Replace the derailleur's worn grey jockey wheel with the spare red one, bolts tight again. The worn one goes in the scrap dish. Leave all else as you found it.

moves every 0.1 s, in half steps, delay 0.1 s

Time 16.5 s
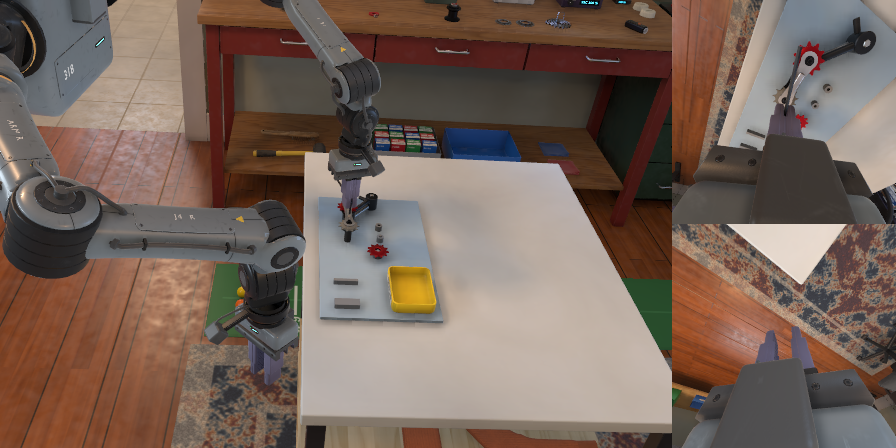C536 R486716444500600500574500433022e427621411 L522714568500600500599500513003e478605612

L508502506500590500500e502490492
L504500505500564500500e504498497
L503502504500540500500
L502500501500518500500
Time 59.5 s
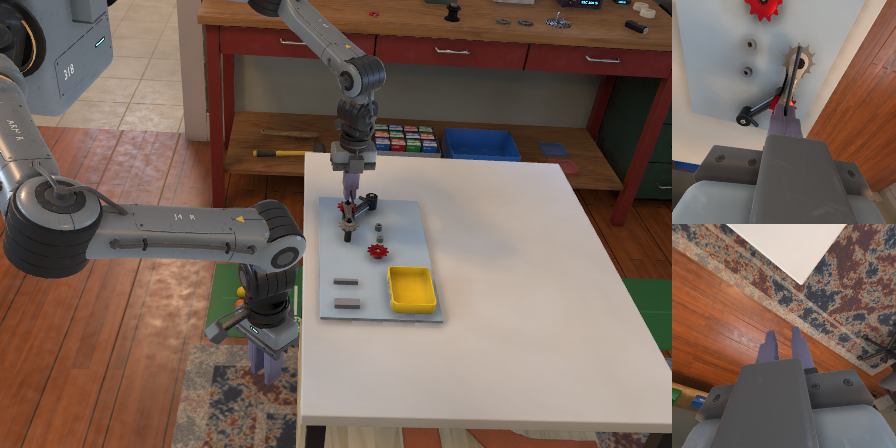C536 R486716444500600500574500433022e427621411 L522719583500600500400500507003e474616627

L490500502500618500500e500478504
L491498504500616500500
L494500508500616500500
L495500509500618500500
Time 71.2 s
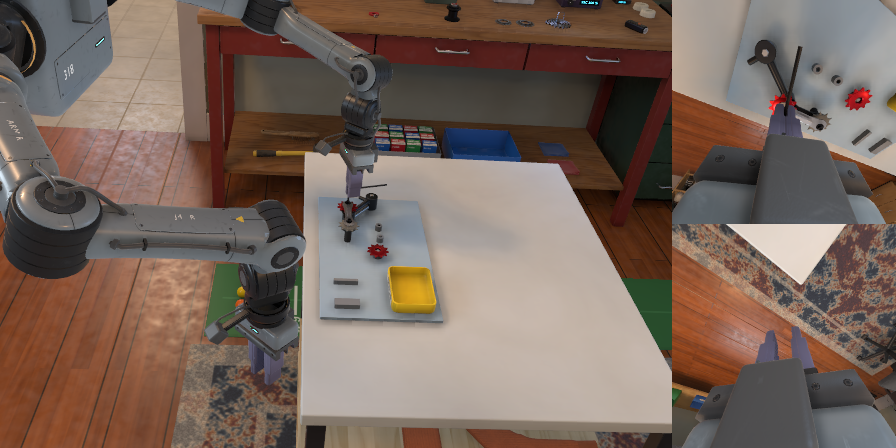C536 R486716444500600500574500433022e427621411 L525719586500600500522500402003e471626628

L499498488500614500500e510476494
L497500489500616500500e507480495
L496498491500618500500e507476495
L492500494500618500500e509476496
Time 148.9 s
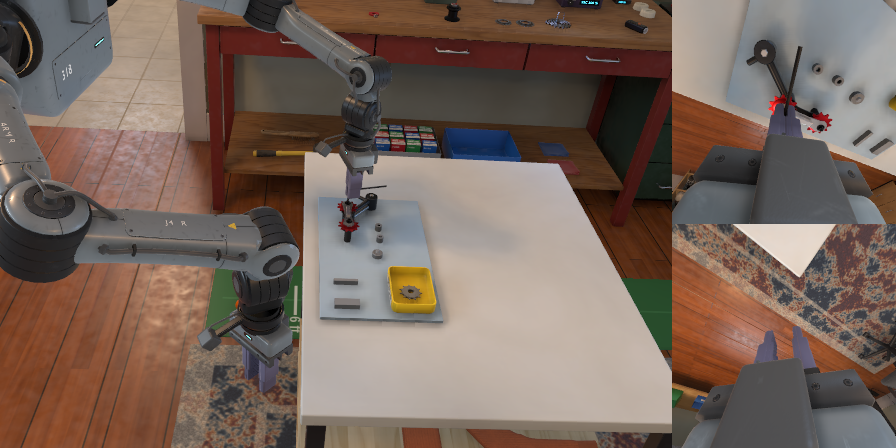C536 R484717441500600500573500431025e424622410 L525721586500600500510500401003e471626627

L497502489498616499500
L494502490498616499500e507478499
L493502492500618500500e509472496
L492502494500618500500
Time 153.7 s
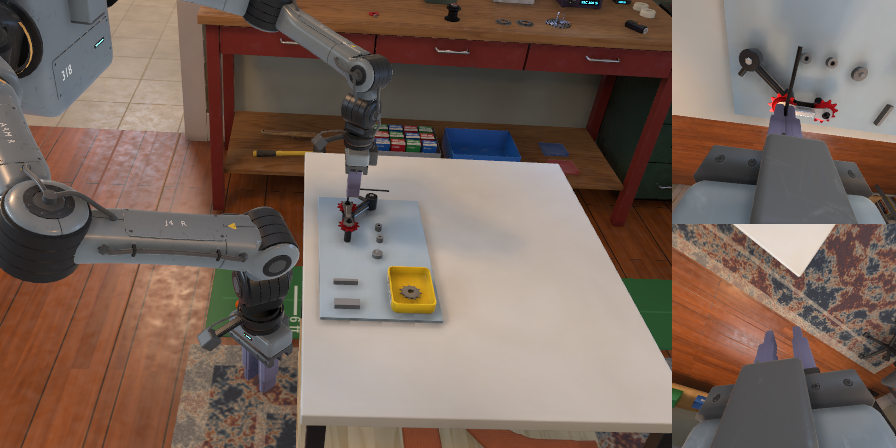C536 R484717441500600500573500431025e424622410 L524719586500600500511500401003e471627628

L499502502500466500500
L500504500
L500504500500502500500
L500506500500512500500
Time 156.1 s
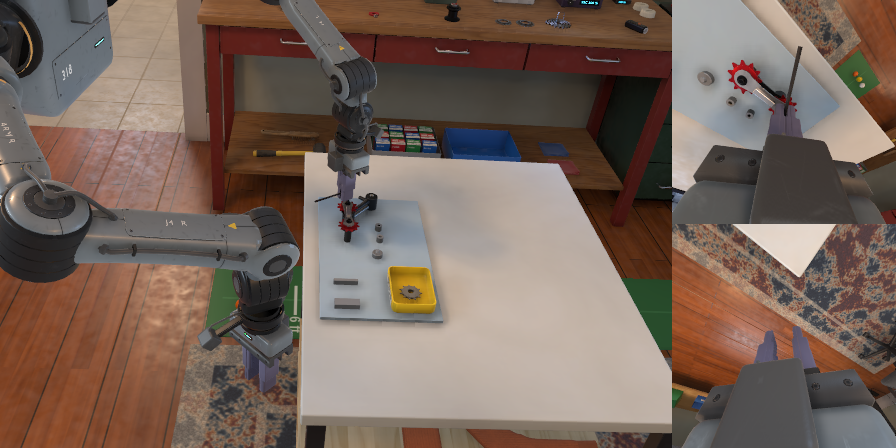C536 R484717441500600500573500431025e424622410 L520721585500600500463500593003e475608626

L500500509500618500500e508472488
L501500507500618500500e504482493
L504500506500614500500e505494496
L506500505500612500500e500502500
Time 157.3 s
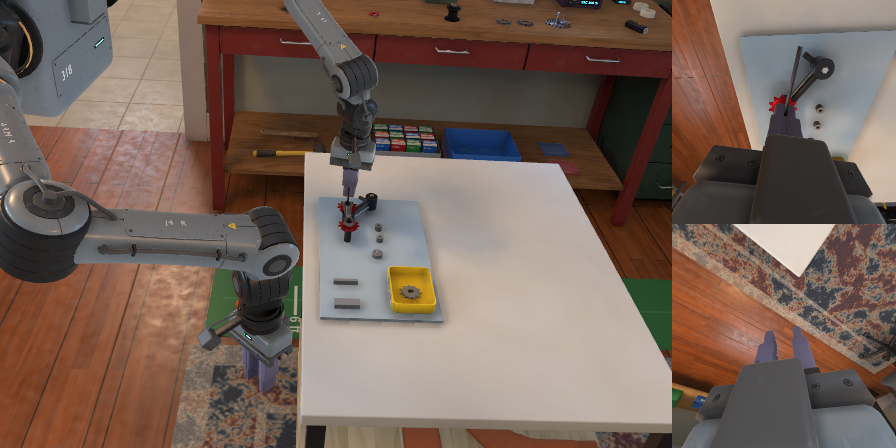C536 R484717441500600500573500431025e424622410 L523719588500600500599500488003e475607626

L489500499500388500500e493528519
L490500497500382500500e492526516
L492500494500382500500e491526513
L495500493500384500500e494526508
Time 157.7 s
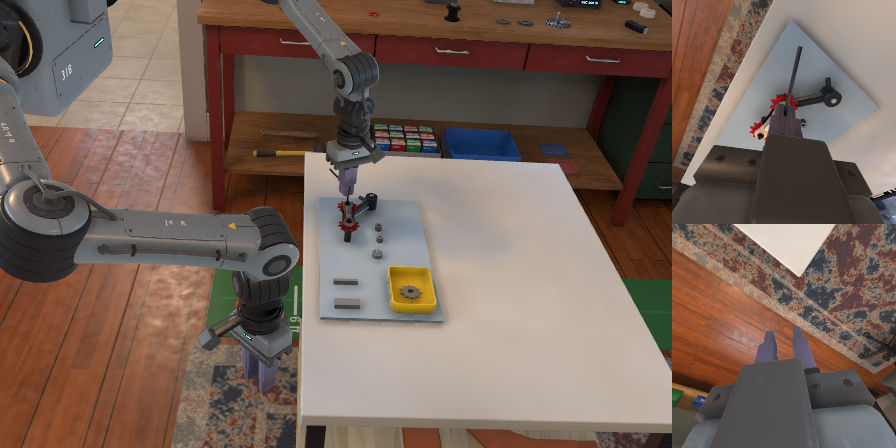C536 R484717441500600500573500431025e424622410 L521719587500600500582500557003e474612629

L497500492500384500500e493526505
L498500490500382500500
L500502491500382500500e496520498
L500502491500382500500e501516494
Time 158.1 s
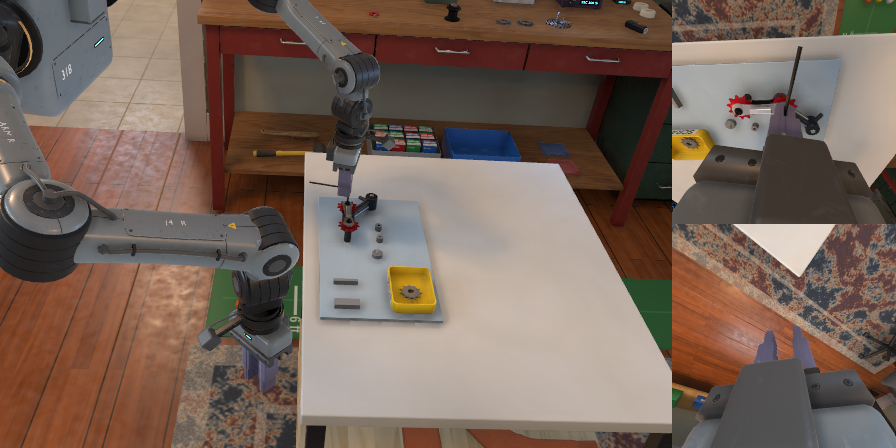C536 R484717441500600500573500431025e424622410 L520719585500600500497500600003e472618631

L505498489500382500500
L506500492500382500500
L507500495500384500500
L506500496500384500500
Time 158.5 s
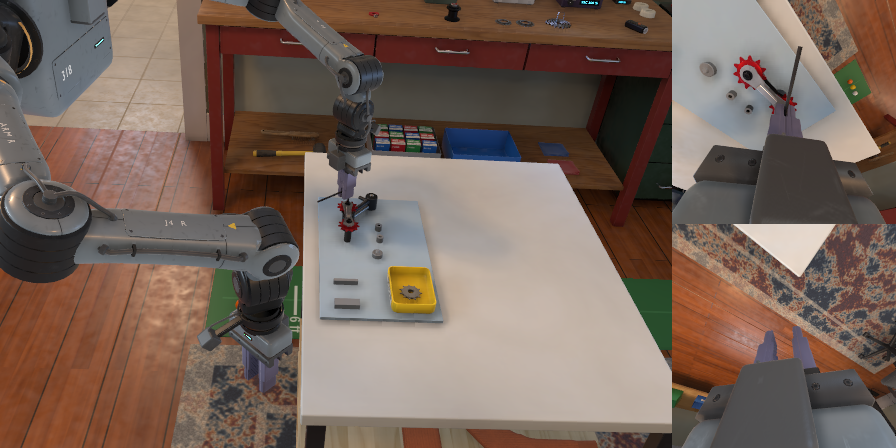C536 R484717441500600500573500431025e424622410 L521719584500600500427500569003e472622630

L510500498500382500500
L510500498500382500500
L511500501500382500500e503502490
L510502503500384500500e504496493
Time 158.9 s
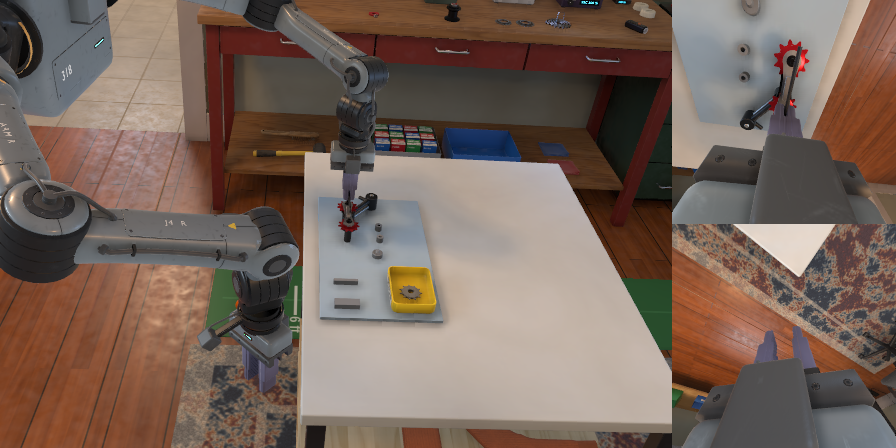C536 R484717441500600500573500431025e424622410 L523719583500600500403500476003e471627628

L508500506500384500500e501498498
L505500507500382500500e496504503
L504500509500382500500e502496501
L503500511500382500500e498502504
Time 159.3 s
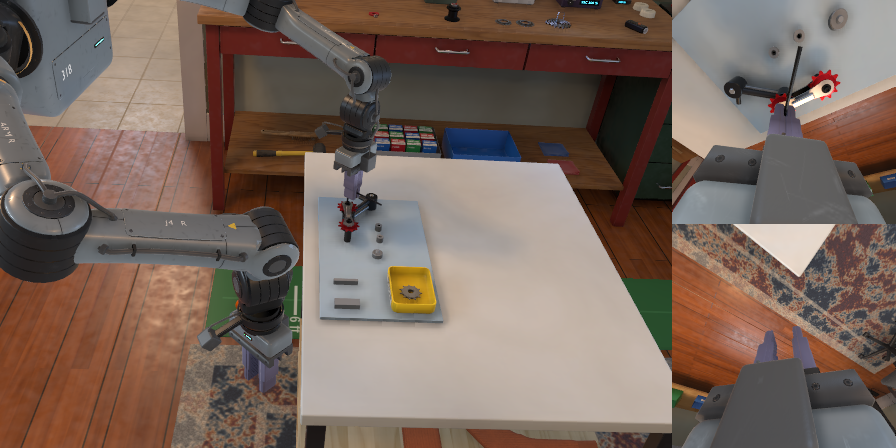C536 R484717441500600500573500431025e424622410 L524719584500600500457500410003e471626627

L502498510500382500500e496500507
L497500510500384500500e495504509
L497500505500418500500
L498502504500466500500
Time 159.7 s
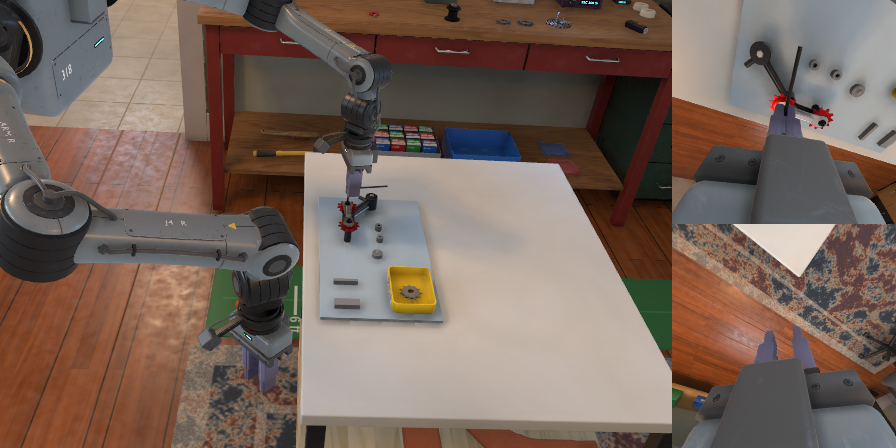C536 R484717441500600500573500431025e424622410 L524719586500600500540500408003e470627629

L500504500
L501506498500504500500
L501506498500514500500
L501506498500522500500
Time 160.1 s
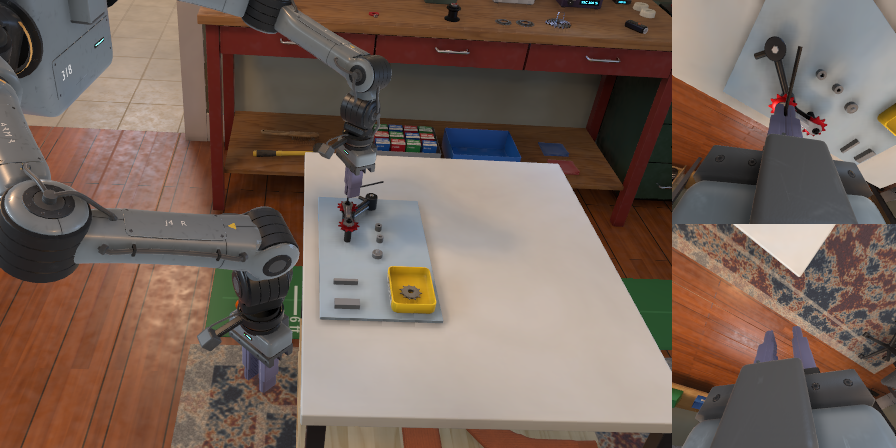C536 R484717441500600500573500431025e424622410 L524720587500600500546500411003e470628629

L501508498500520500500
hold
hold
L500502496500548500500
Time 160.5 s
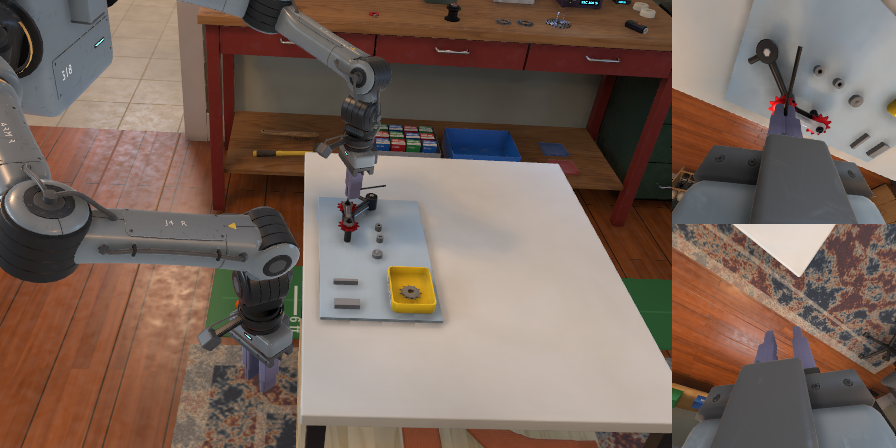C536 R484717441500600500573500431025e424622410 L525721586500600500535500406003e470628628

L500502491500596500500
L499502488500612500500e508478493
L497502489500614500500e509474496
L496502491499614502500e507476495
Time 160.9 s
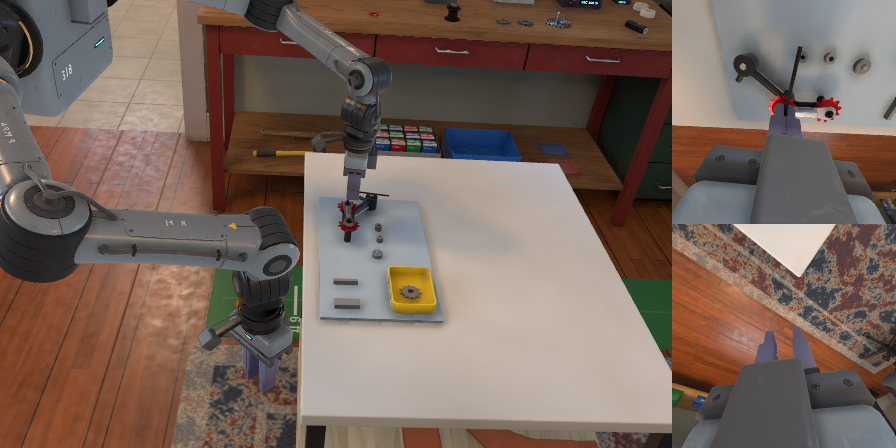C536 R484717441500600500573500431025e424622410 L525721585500600500469500405003e472623626

L493502492499612502500e507478495
L492500494500612500500
L490502493500614500500
L490502497500614500500
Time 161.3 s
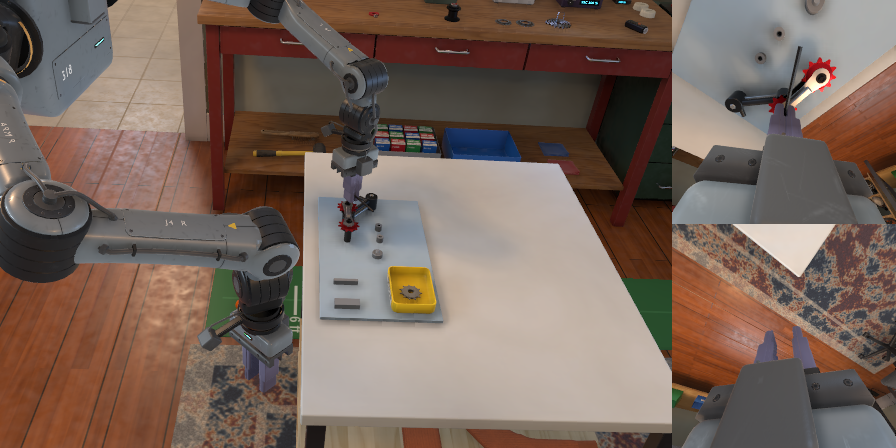C536 R484717441500600500573500431025e424622410 L523721583500600500408500462003e474619626

L490502497500614500500
L491502500500614500500e505470498
L490502502499614502500
L491502504500614500500
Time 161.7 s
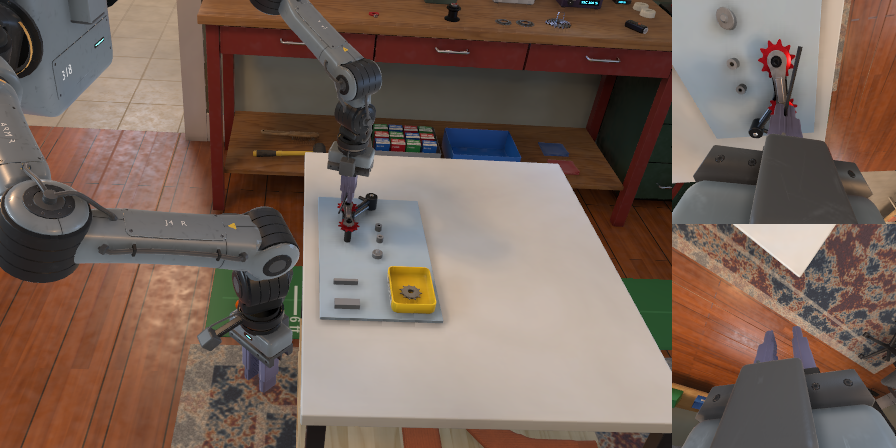C536 R484717441500600500573500431025e424622410 L521721583500600500407500535003e474614626

L493502505500614500500
L495502506500614500500
L496502507500608500500
L497500505500582500500
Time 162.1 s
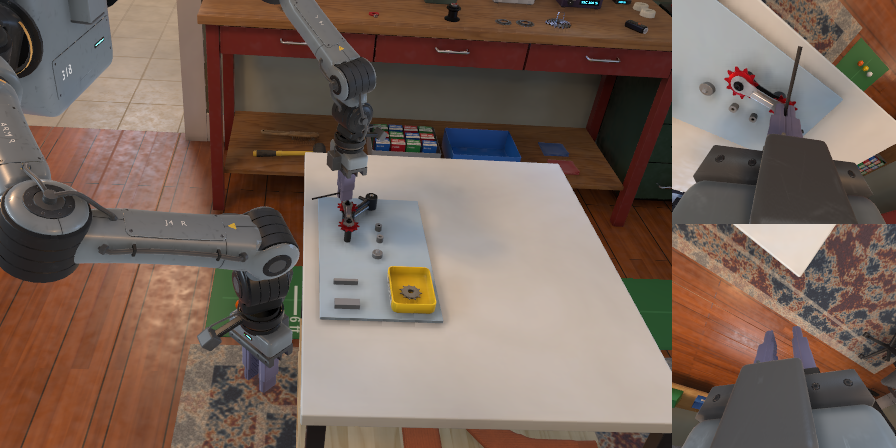C536 R484717441500600500573500431025e424622410 L520721585500600500476500597003e475608626

L498500504500552500500e502498501
L499500502500538500500
L499500502500536500500
L499500502500538500500e502502501
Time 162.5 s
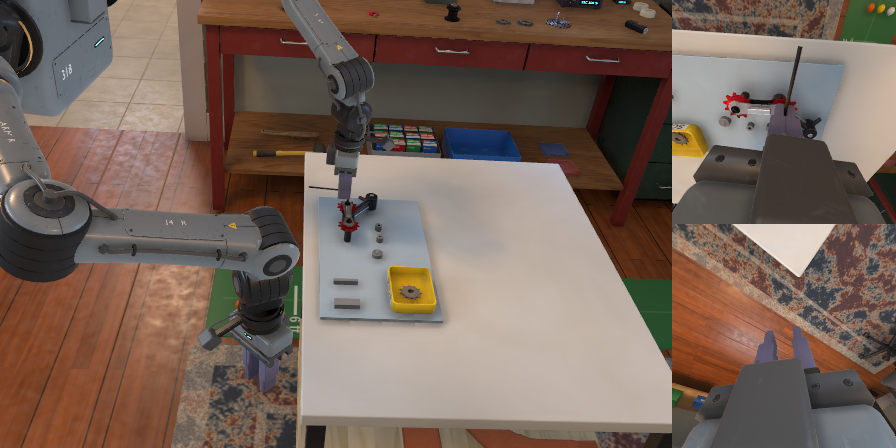C536 R484717441500600500573500431025e424622410 L520721586500600500516500599003e475606626

L499500502499538502500
L501500503499536502500
L502500501500536500500
L502500501500538500500e498506504
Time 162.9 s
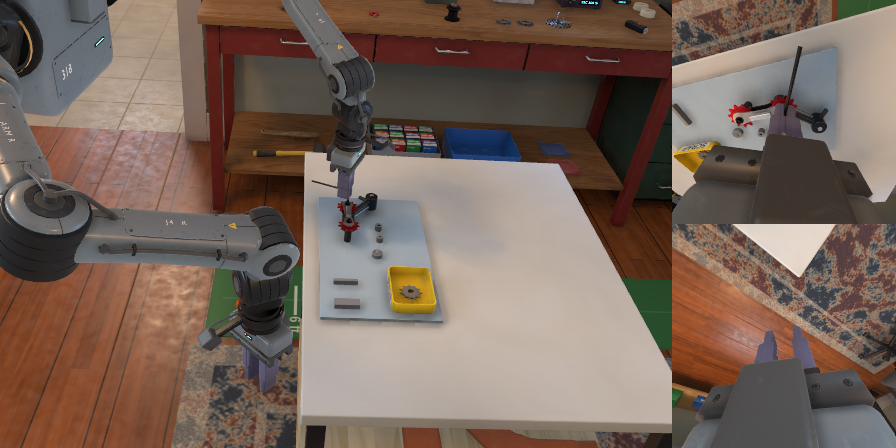C536 R484717441500600500573500431025e424622410 L520721587500600500543500590003e475606625

L502500501500538500500
L502500501500538500500
L502500501498538499500
L502500501498538499500e497510510
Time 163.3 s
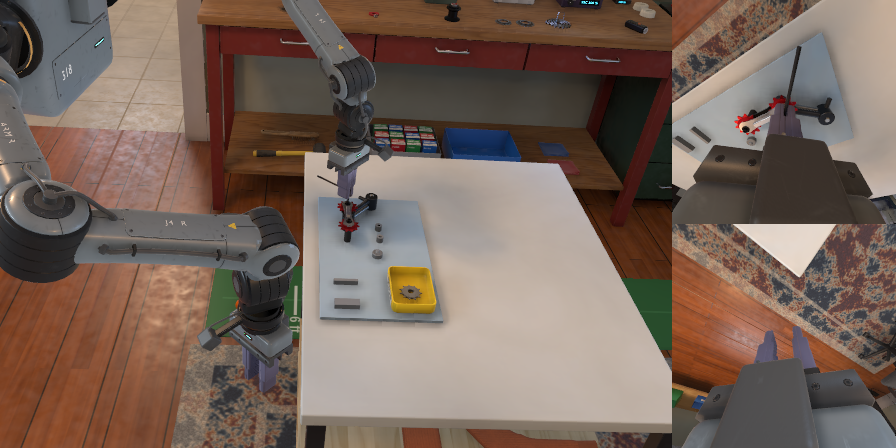C536 R484717441500600500573500431025e424622410 L520721587500600501564500577003e475606625

L502500501500538500500
L502500501498538499500
L502500501498540499500
L502500501500540500500e499504502
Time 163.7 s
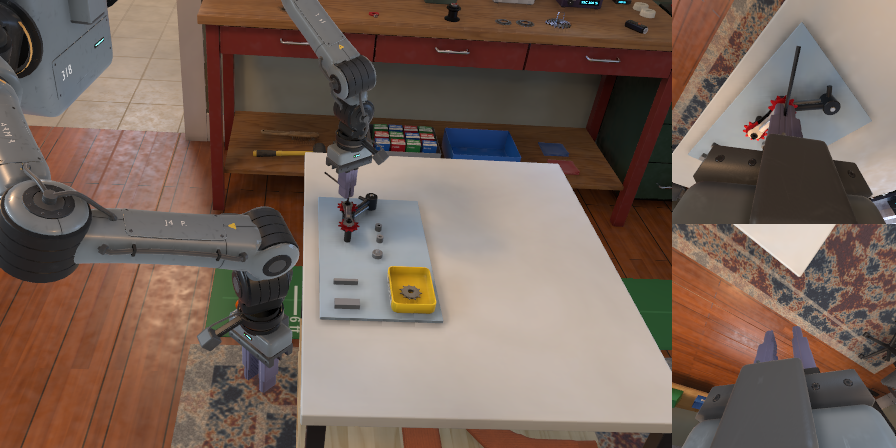C536 R484717441500600500573500431025e424622410 L521721588500600500584500554003e475606626

L502500501500540500500
L502500501499540502500
L503500499499538502500
L500500500500494500500
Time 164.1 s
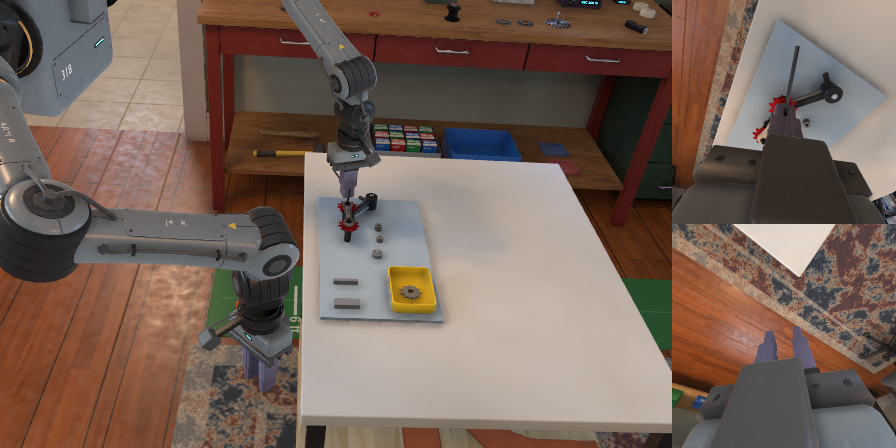C536 R484717441500600500573500431025e424622410 L521721588500600500595500532004e475607626

L498500499
hold
hold
hold
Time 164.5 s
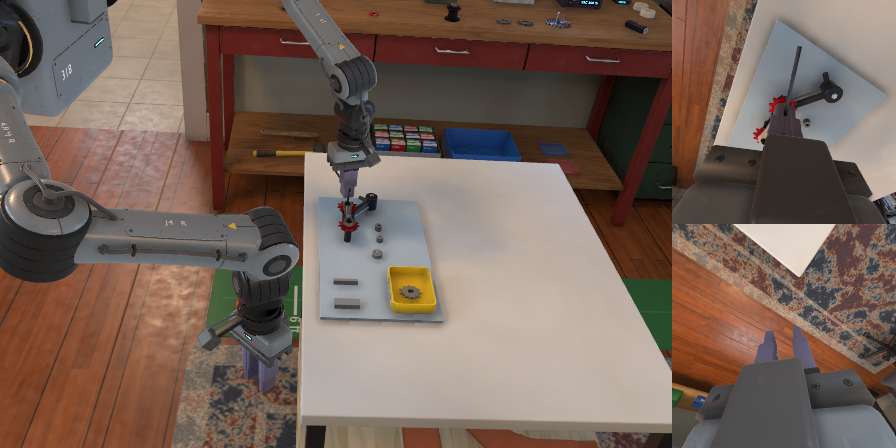C536 R484717441500600500573500431025e424622410 L521721588500600500594500534003e475607626

L498498499500490500500
L498496499500482500500
L498490499500486500500
L500486500500490500500
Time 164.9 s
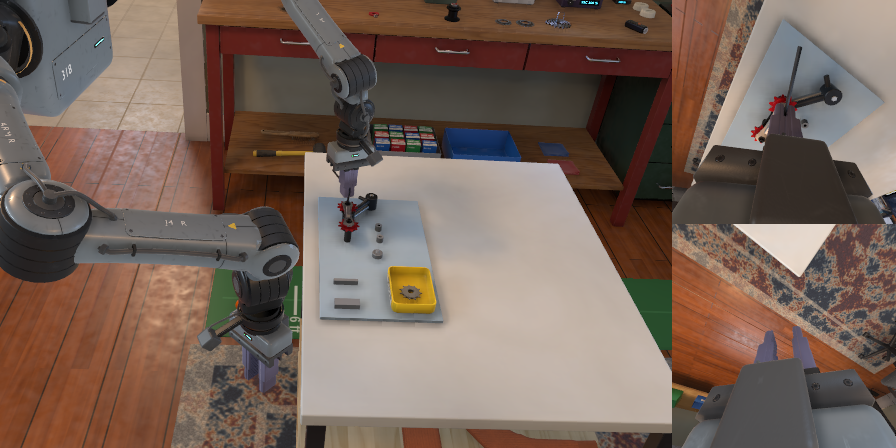C536 R484717441500600500573500431025e424622410 L521720588500600501591500542003e475607627

L502488496500474500500
L504492493500450500500
L501492489500422500500
L503490486498398499500
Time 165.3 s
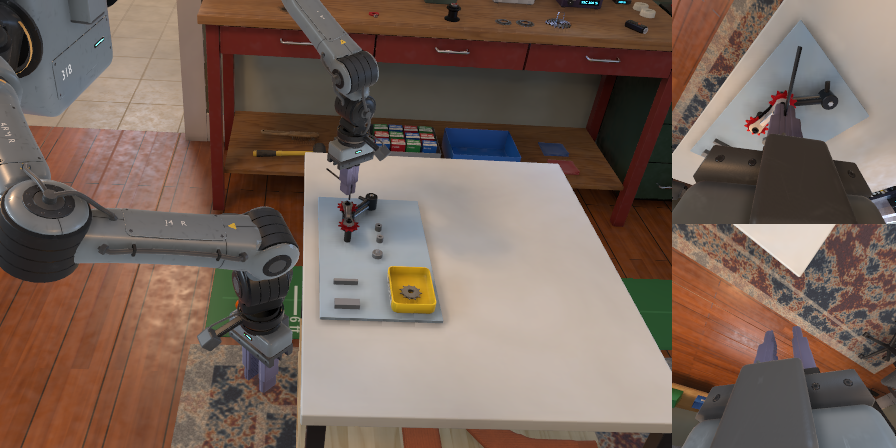C536 R484717441500600500573500431025e424622410 L522718587500600500576499565003e475607627

L504490484500390500500
L504490484500388500500
L503488481500390500500e497514496
L503490486500392500500e502512492
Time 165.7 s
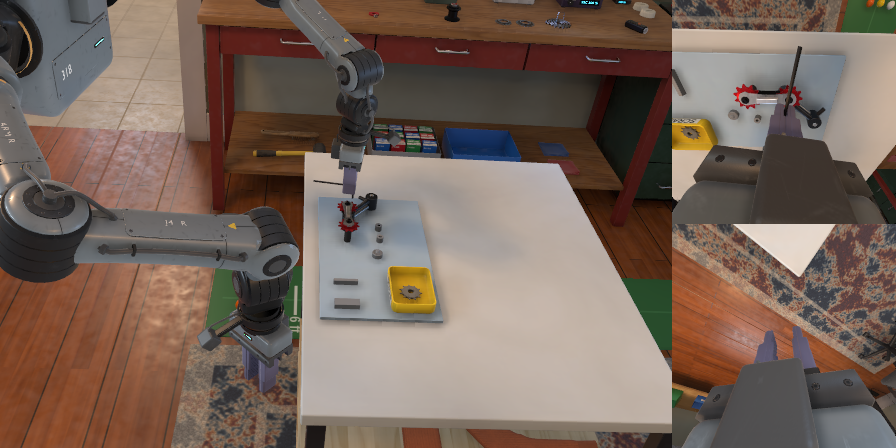C536 R484717441500600500573500431025e424622410 L522715583500600500493500600003e474613627

L504492484500390500500
L504496484500388500500
L504498484500388500500
L502500483500388500500
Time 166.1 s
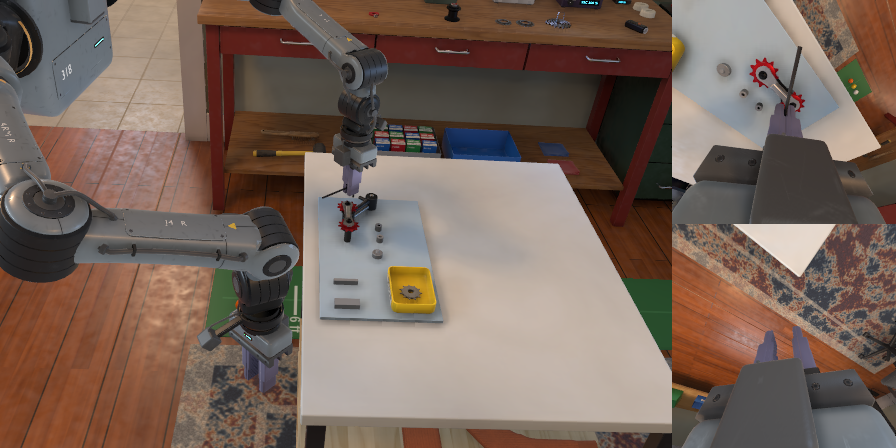C536 R484717441500600500573500431025e424622410 L523714579500600500421500561003e474618625

L502502483500388500500
L504500484500388500500e500514487
L504500484500388500500e503502486
L504500484500388500500e503502486
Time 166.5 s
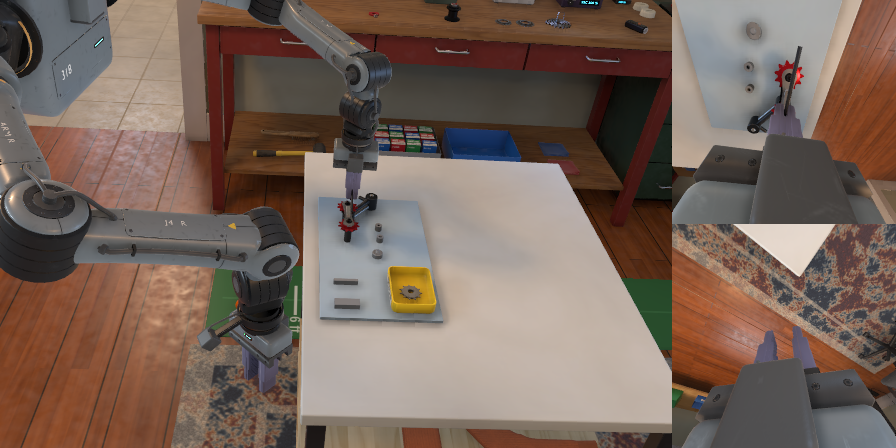C536 R484717441500600500573500431025e424622410 L524714576500600500402500481003e474621623

L504500484500388500500e503502486
L502500483500390500500e503502486
L504500484500390500500e504498484
L504500484500388500500e500502487
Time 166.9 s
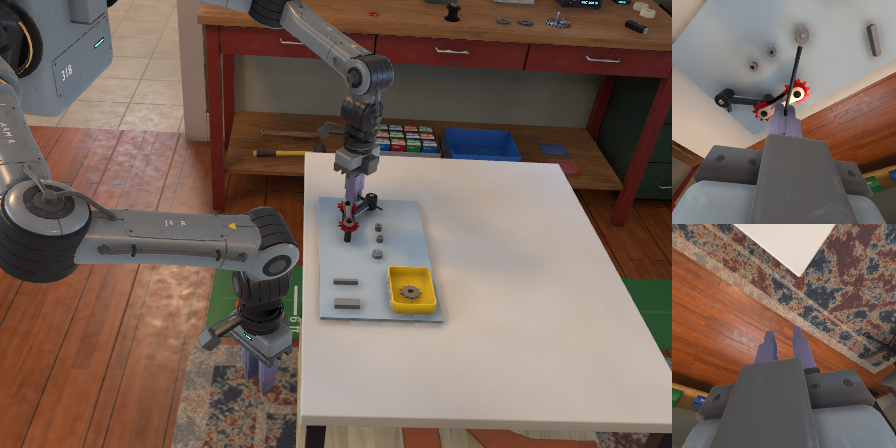C536 R484717441500600500573500431025e424622410 L524714572500600500448500414003e475621619

L504500484498388499500e505502487
L502500483500392500500e500508487
L502500487500410500500e499512488
L502500492500434500500
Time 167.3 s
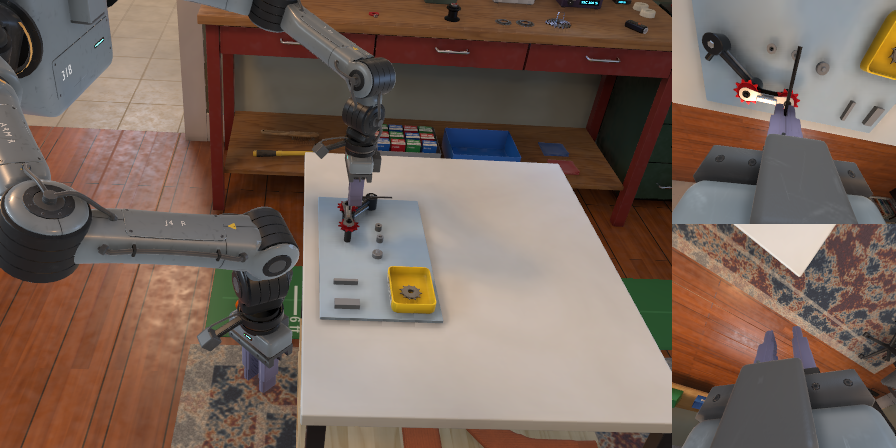C536 R484717441500600500573500431025e424622410 L525714569500600500523500403003e475623616

L502500496500464500500
L501500498500488500500
hold
hold
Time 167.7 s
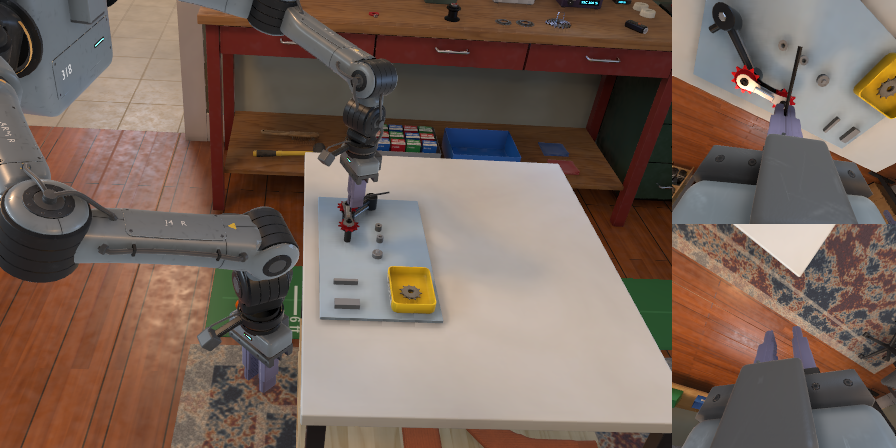C536 R484717441500600500573500431025e424622410 L525714568500600500539500408003e475624615

L500508500500488500500
L497518501500474500500
L496522503500468500500
L497520501500468500500
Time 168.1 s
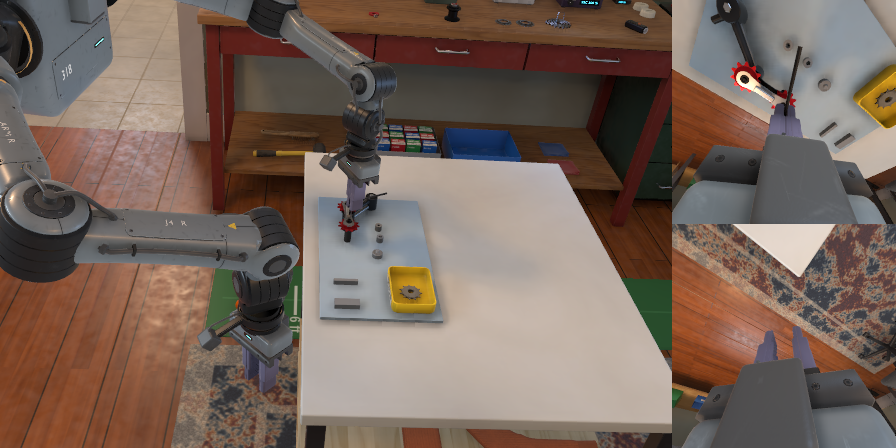C536 R484717441500600500573500431025e424622410 L525717568500600500553500415003e474626615

L499516502500482500500
L500510500501498498500
L503506499500514500500
L501506498500524500500
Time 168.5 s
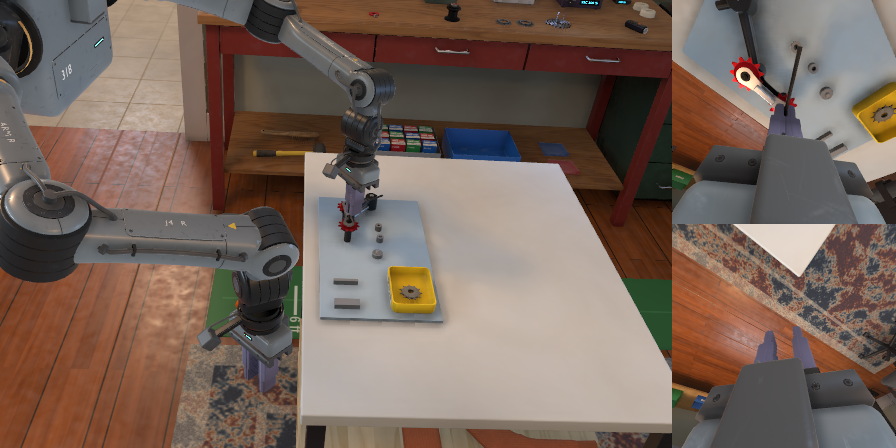C536 R484717441500600500573500431025e424622410 L525720568500600500558500419003e474628615

L501504498500516500500
hold
hold
hold
L500500496498548499500
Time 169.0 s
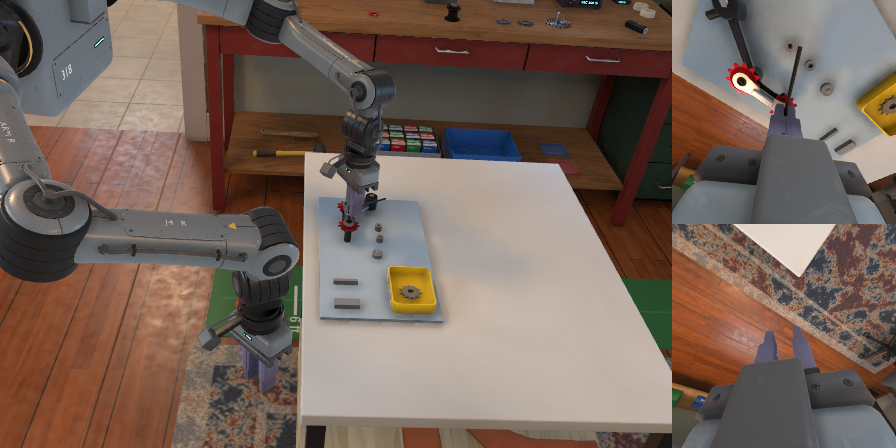C536 R484717441500600500573500431025e424622410 L525720568500600500550500413003e474627614

L502500492498596499500
L501500489500614500500e512474486
L499500488500614500500e513472484
L497500489500614500500
